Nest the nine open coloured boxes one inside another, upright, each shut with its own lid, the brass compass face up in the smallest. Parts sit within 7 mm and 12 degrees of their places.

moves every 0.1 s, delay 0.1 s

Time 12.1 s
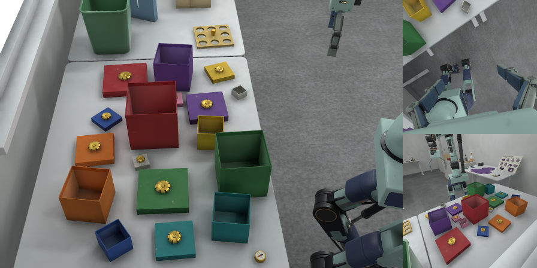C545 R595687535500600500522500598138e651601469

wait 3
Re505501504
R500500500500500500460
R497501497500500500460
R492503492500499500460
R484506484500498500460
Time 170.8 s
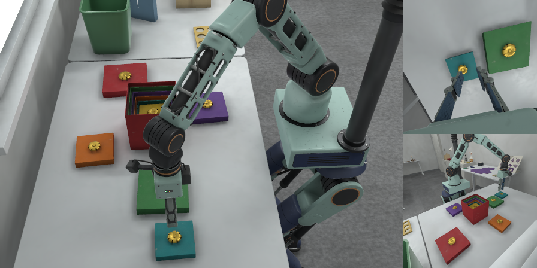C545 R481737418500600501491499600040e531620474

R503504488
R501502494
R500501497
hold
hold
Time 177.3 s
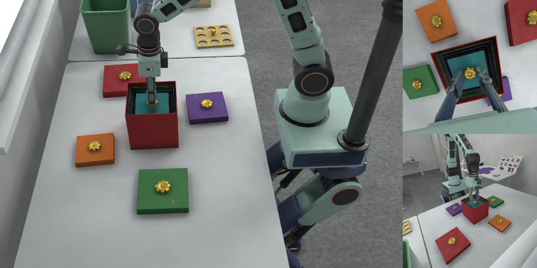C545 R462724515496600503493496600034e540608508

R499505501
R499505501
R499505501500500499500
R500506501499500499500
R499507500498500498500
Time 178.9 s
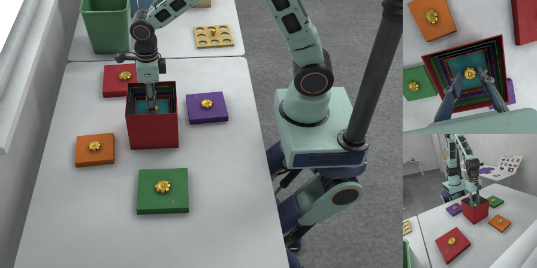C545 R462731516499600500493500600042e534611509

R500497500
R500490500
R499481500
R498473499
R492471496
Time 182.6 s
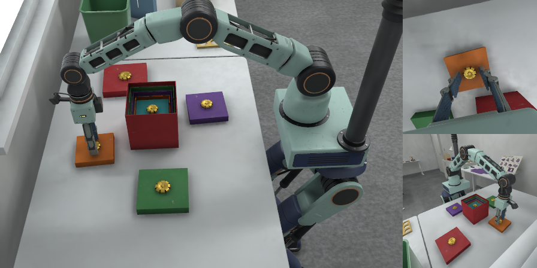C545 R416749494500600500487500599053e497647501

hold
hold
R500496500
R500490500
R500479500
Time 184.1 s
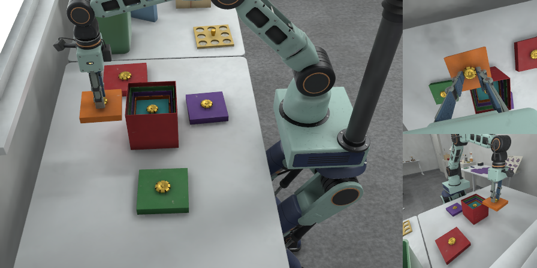C545 R429707500498600501489499599037e517623504

R548494522501502501500
R548497522501502500500
R545503521501502500500
R537510517501502500500
R527516512
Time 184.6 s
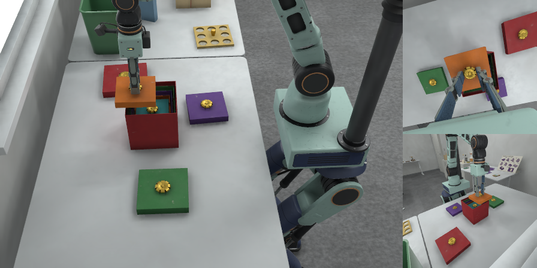C545 R454705512496600503492497600037e540608507

R516520507
R507521504
R502518501
R500512500
R500505500
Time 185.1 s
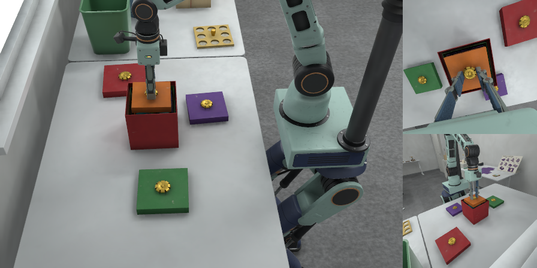C545 R462714516496600503493497600037e544607508

R499502500
hold
R500500500
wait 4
R500501500
R499503500
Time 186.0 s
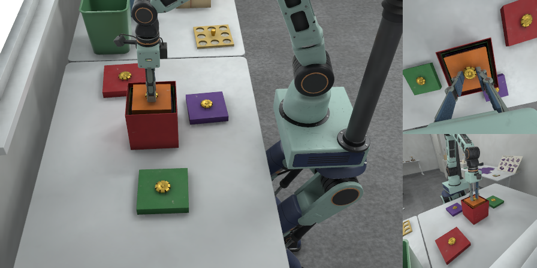C545 R462717516496600503493497600037e543607508

R499504500
R500505499
R501506499
R501507499
R500506500
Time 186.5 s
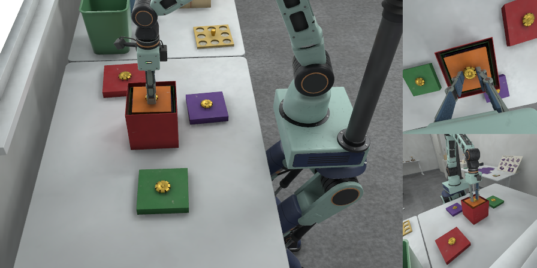C545 R462719515496600503493497600037e542607508

R500505500
R499504501
R499504502
R499505501
R499505500
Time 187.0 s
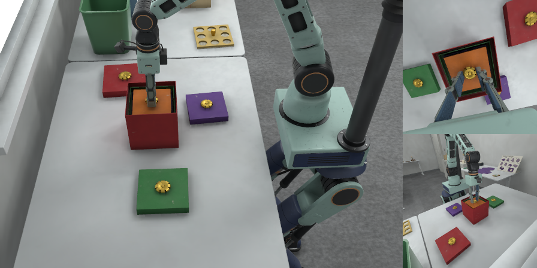C545 R462722516496600503493497600037e540608508

R499506500499501499500
R500508501498501498500
R500509501498500498500
R500508500498500498500
R500506500
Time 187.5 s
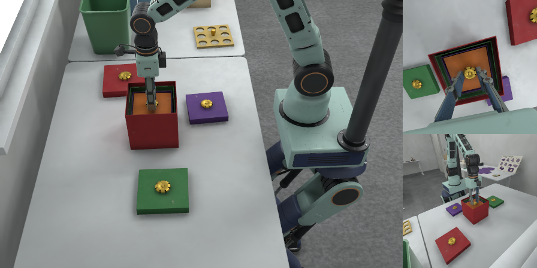C545 R462726516499600501494499600037e537609509

hold
hold
R500500500500500500508
hold
hold
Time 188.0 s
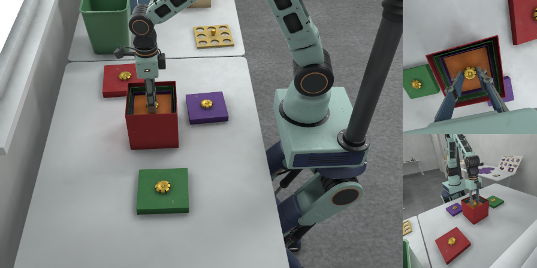C545 R462727516500600500494500600042e535610509

hold
R500499500
R500493500
R500485500
R503477502
R508473505500499500500
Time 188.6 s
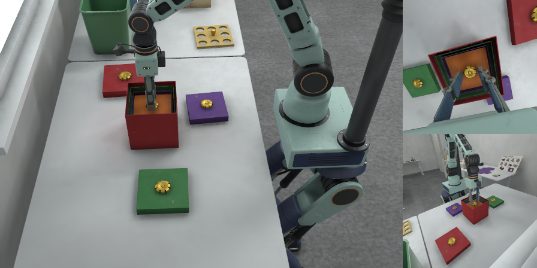C545 R462724516500600500494500600045e537609509

R518476511
R529483517
R538492523500498500500
R545499528500497499500
R547505529500498499500
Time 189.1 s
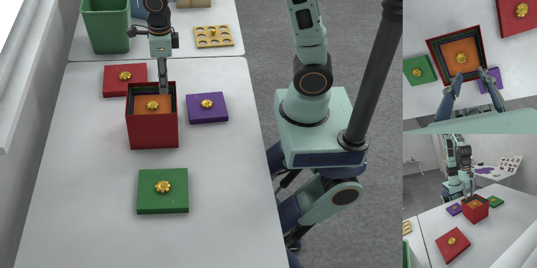C545 R471714522499600500493500600045e551604510

R546511529500498499500
R543518526500498499500
R539526524500498499500
R530532519
R520534513
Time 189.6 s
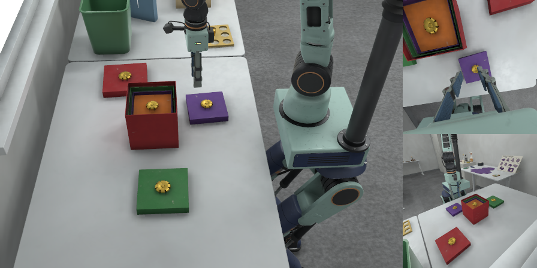C545 R498722539499600499488501599045e564601510

R512531508
R506525504501499500500
R502517501
R500508500
R500504500
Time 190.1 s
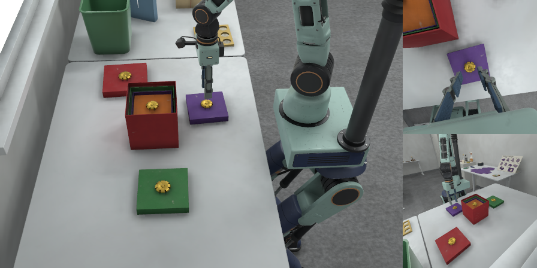C545 R504736543500600500487500599045e557603514

R500502500
hold
hold
R500506500500500500511
R500514500
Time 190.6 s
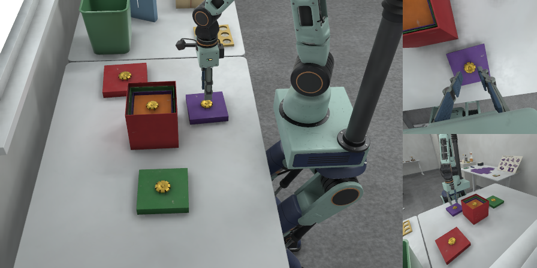C545 R504738543500600500487500599045e556603514

R499521500
R500524500
R500519500
R500511500
R500505500
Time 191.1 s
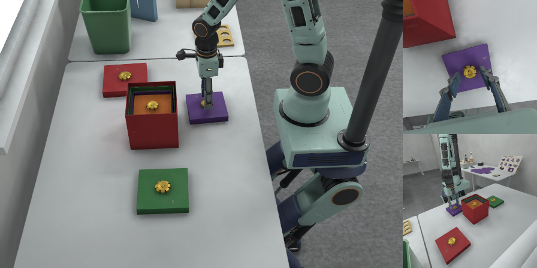C545 R504748543500600500487500599056e548606517

hold
hold
R500500500500500500483
hold
hold
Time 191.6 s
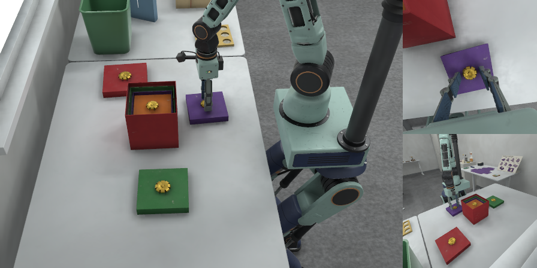C545 R504749542500600500487500599049e547606518

hold
R500499500
R500493500
R500484500
R500472500
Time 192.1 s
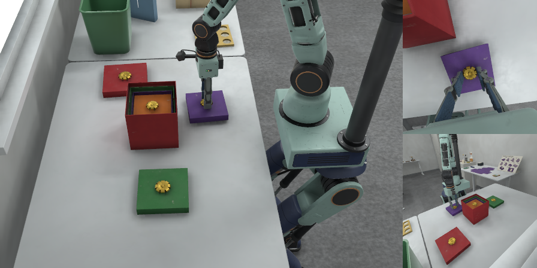C545 R504747543500600500487500599039e548606517

R499462499
R498453498
R496449497
R492446495500501500500
R488446492
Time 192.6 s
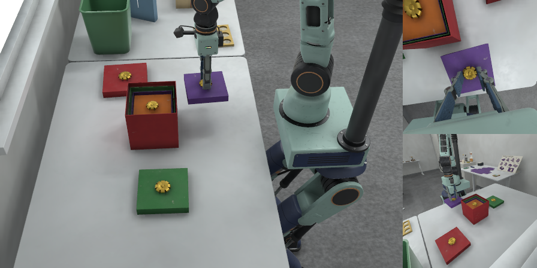C545 R503723542499600500487500599039e565601511

R482453488
R476461485500501500500
R469473481500502500500
R464485477500502500500
R459495474501502500500
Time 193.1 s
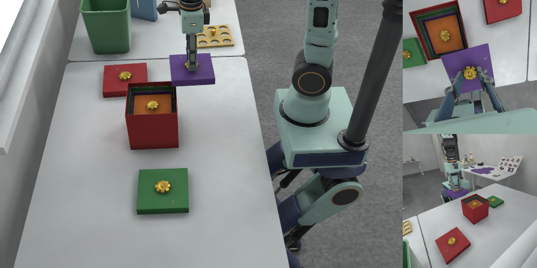C545 R490702534499600501489499599039e570600508

R455499472501502501500
R455503471501502502500
R457506474500502502500
R466511479500502502500
R475516484
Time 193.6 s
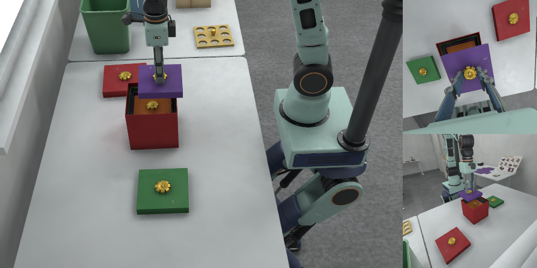C545 R467703519498600503493497600039e553604508

R487518491
R494519497
R499515500
R500509500
R501504501
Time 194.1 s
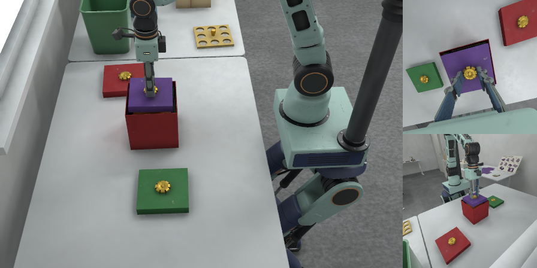C545 R462712516497600503494497600039e544606508

R501502501
R500500500
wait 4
R500501500
R500503500
R500505500
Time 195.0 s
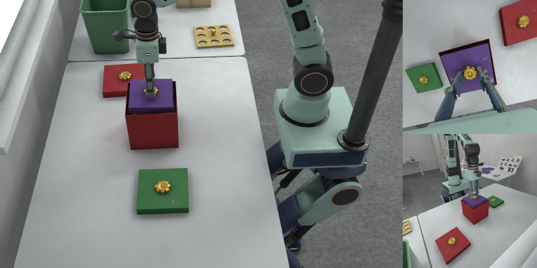C545 R462713516497600503494497600039e544606508

R500505500
R500506499
R501507499
R501506499e498501504
R500505500
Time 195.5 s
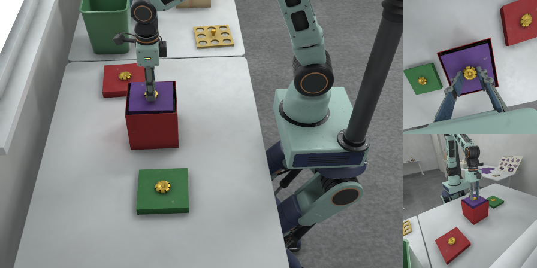C545 R462715515497600503494497600039e543607508

R499505502
R499505501
R499505501
R499504501500500499500
R499505500
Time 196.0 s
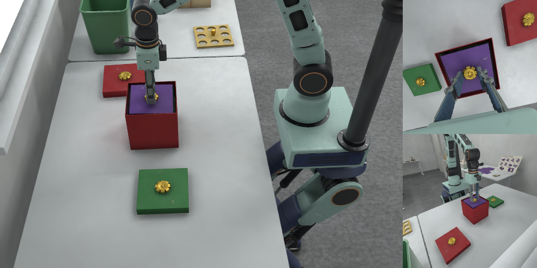C545 R462719516497600503494497600039e541608510

R500506500499500499500
R500506500498500498500
R499506501498500498500
R500507500499500498500
R500506500499500498500
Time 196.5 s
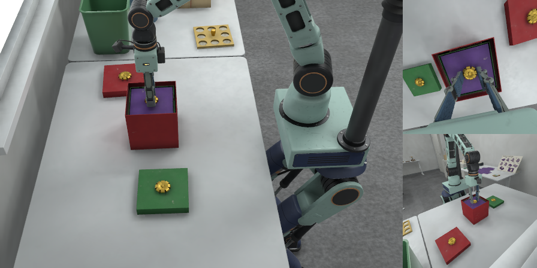C545 R461722516500600500494499600039e538609511

R500504500
R499502500
R500501500
hold
hold
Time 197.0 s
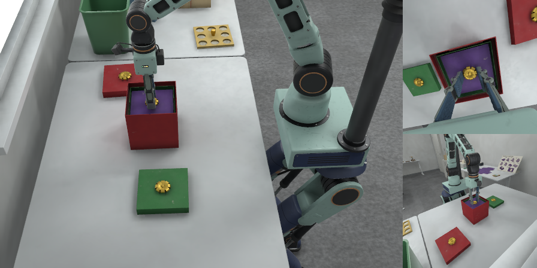C545 R461724516502600500494500600039e536610511

hold
R500500500500500500508
hold
hold
hold
R500496500
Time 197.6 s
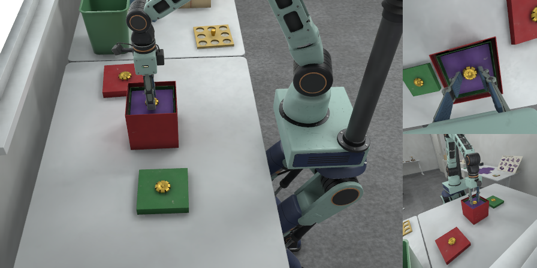C545 R461724516502600500494500600047e536610511

R500489500
R500482498
R501477495
R502477486
R504482474
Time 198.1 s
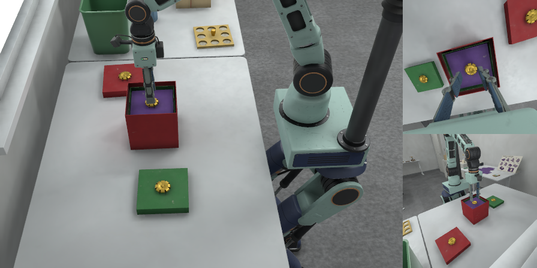C545 R462715515501600500494500600047e539608510

R506491462500500500500
R508499453
R509505447500501500500
R509509446
R508512449
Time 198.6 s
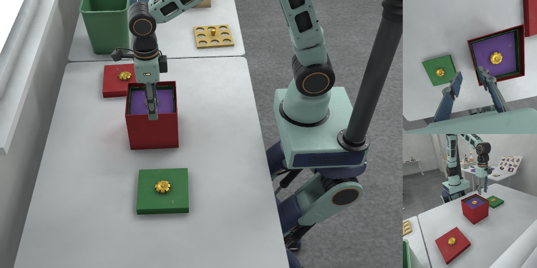C545 R466713491501600500495500600047e544606504

R508515448500500501500
R508518449
R508522451500501500500
R507526457
R505528466
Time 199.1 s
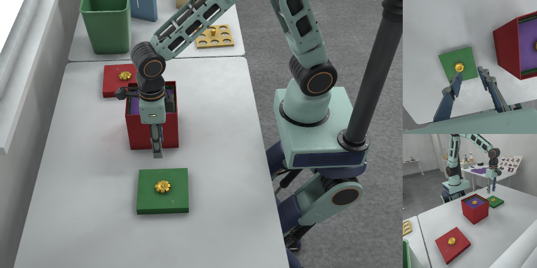C545 R470723463501600501496499600047e539609496

R504527476499500501500
R502525486
R501518494
R501511498
R500505500
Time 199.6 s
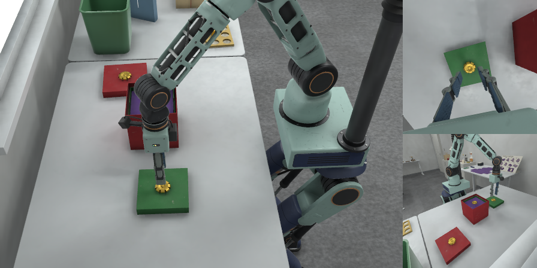C545 R472736454500600500496500600047e532613490

R500503500
hold
hold
hold
R500507500500500500511
R500515500
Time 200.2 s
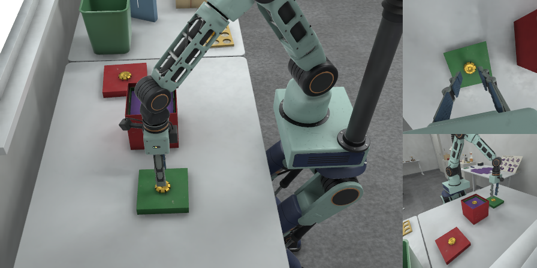C545 R472737454500600500496500600047e532614490

R501521500
R501523500
R500519500
R500512500
R500505500
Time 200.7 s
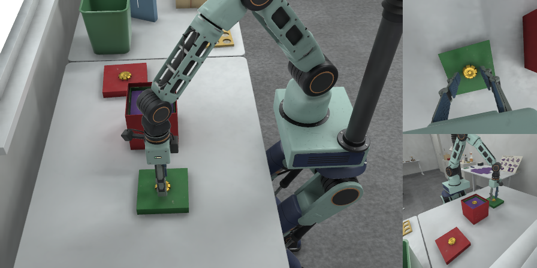C545 R472747454500600500496500600058e527618487

hold
hold
hold
R501500500500500500481
hold
R500500500
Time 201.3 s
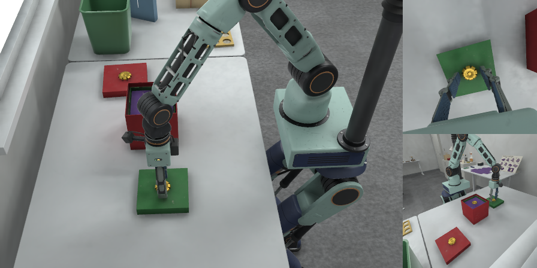C545 R472749454500600500496500600056e526618487

hold
hold
hold
R500496500
R500489500
R500478501
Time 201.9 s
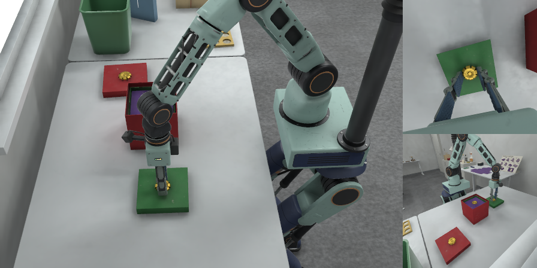C545 R472748454500600500496500600041e526618487

R500467502
R499459505
R498453509
R497451516
R497452524
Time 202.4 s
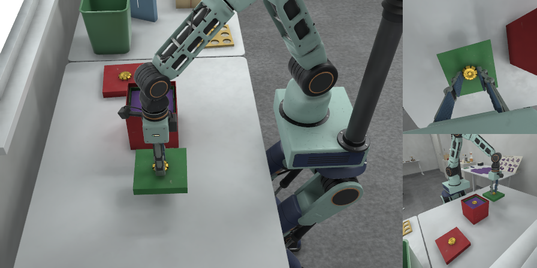C545 R472726457499600500496500600041e536611492

R495458532
R493465540
R493473546501499500500
R492481550
R492487552501500501500
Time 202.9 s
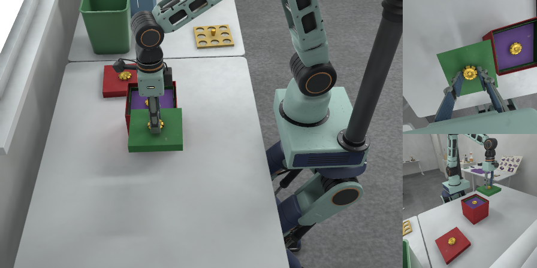C545 R468707477499600501495499600041e547605500

R491492553501500501500
R492494552
R492496550502500500500
R493499546502500501500
R494503537
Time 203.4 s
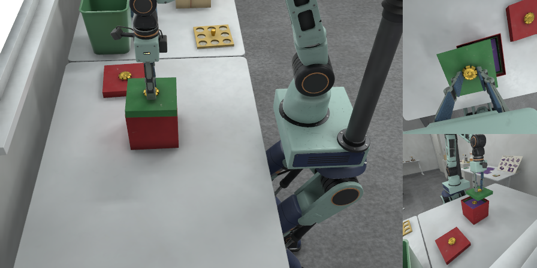C545 R464703506498600502495498600041e548605506

R496507527
R497511515
R499511506
R500509502
R500505500
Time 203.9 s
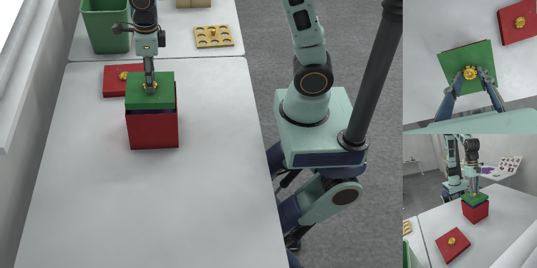C545 R462708516497600502495498600041e545606508

R499503500
hold
hold
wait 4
R501501500500499500500
R501502500
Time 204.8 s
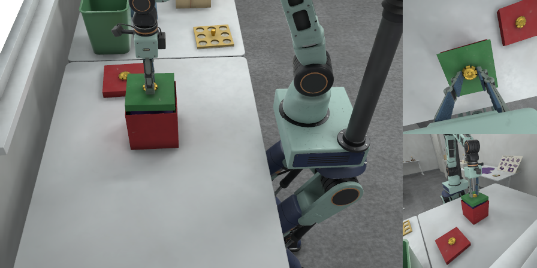C545 R462709516497600503495497600041e545606508

R500505500
R500507499
R501507499
R501507499
R500506500
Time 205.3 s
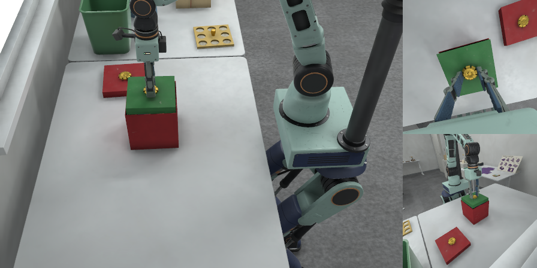C545 R462712516497600503494497600041e544606509

R500505500
R499504501
R498504501
R498505501
R500505501
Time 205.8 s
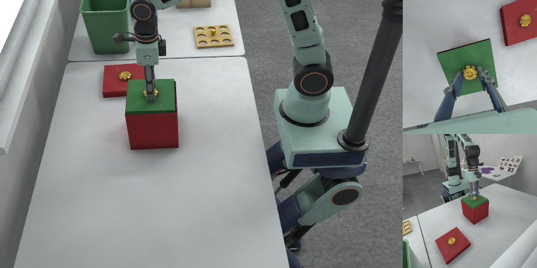C545 R462715516497600503494497600041e543607509

R500506500499500499500
R500506500
R500507500499500499500
R500506500
R500507500499500499500
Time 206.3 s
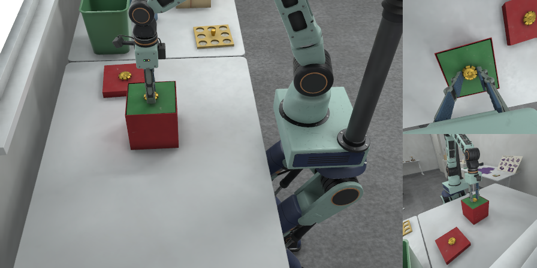C545 R462718516499600501494499600041e541608509

R500507500
R500505500
R500502500
hold
hold
R500501500500500499509
